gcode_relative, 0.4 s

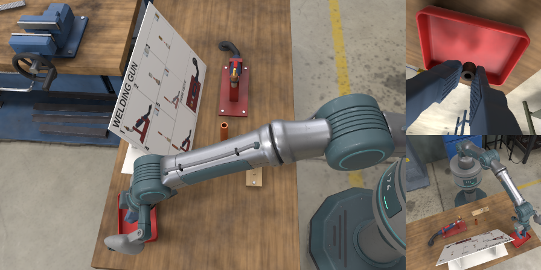R 843 232 64, 37 10 -92, -25 97 0, 17. Base. Camera 568 440 928, 14 -47 -87, -98 -19 -6

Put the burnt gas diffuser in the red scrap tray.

G91 G1 X10.4 Y-5.0 Z-27.8 A-0.1 B0.2 C0.0 S13.1
